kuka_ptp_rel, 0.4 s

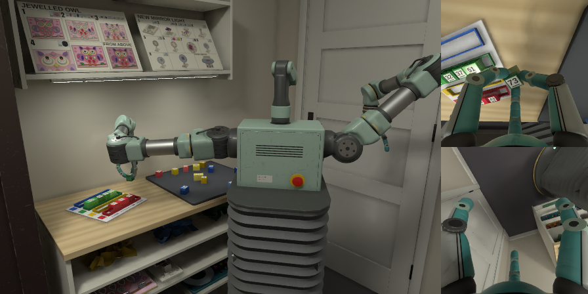R joints -8 133 10 121 -75 81 98, 347 -362 238, 0 0 -100, 0 100 0, 142, tips 0 -82 147, 71 41 147, -71 41 147. L joints 111 105 -100 87 -138 123 -66, 236 688 93, 1 -1 -100, 100 -9 1, 25, tips 0 18 144, 19 -9 145, -20 -9 145. Torso joints 289. Base. Camera -1050 -6 584, 95 19 -25, 20 -98 -1

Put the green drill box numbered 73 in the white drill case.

R: PTP_REL {A1 -0.08, A2 -0.01, A3 0.01, A4 -0.06, A5 -0.01, A6 -0.01, A7 -0.03}
L: PTP_REL {A1 -2.38, A2 1.97, A3 0.75, A4 -4.72, A5 1.72, A6 -3.70, A7 -10.85}
L: GRIP(9.4)
L: SET_thumb({thumb_x 0.0, thumb_y 0.8, thumb_z 1.2})
L: SET_index({index_x -1.5, index_y -0.7, index_z 0.0})
